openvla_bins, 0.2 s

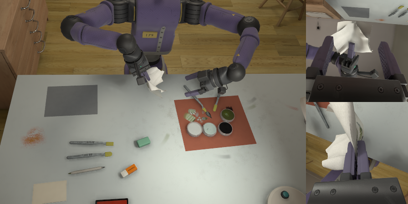R -25 -88 989, 33 55 76, -89 45 6, 2. L 134 -61 1003, -85 23 48, -9 83 -55, 68. Camera 958, 9 -55 -83

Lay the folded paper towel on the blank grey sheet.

127 129 128 134 137 140 0 125 121 130 125 110 126 194
